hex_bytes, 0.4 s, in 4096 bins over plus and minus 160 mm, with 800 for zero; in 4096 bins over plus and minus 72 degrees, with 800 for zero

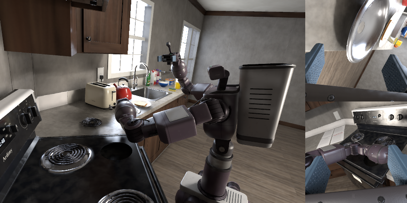R 98 69 1256, -48 7 -88, -87 14 48, 94. L -144 483 1246, 4 60 80, 4 -80 60, 94. Camera 1475, 3 30 95, 99 -11 0

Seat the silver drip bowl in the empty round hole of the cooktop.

8008008008008008000008007FB8678008008006CF
